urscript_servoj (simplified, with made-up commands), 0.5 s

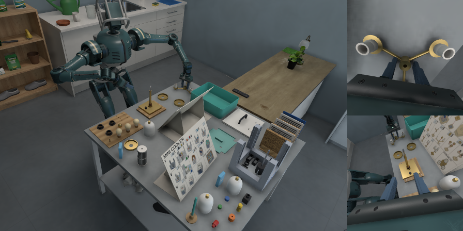R joints 79 73 -72 117 124 -60 135, 410 -174 284, 10 75 -65, 99 -15 -2, 45. L joints 76 69 -102 88 -94 65 -60, 435 431 24, 0 -1 -100, -99 -17 0, 42. Torso joints 368. Base. Camera 1527 -1063 1193, -48 61 -63, 74 67 8
right: servoj([1.3731, 1.2737, -1.2559, 2.0369, 2.1590, -1.0501, 2.3630])
right: rq_move(150)
left: servoj([1.3298, 1.2067, -1.7721, 1.5436, -1.6417, 1.1398, -1.0450])
left: rq_move(157)
set_torso([0.368])
set_base([0.000, 0.000, 0.0000])

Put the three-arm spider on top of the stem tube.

right: servoj([1.3735, 1.2728, -1.2559, 2.0361, 2.1588, -1.0506, 2.3637])
left: servoj([1.3295, 1.2021, -1.7735, 1.5420, -1.6469, 1.1435, -1.0397])
left: rq_move(254)
set_base([0.000, 0.000, 0.0001])
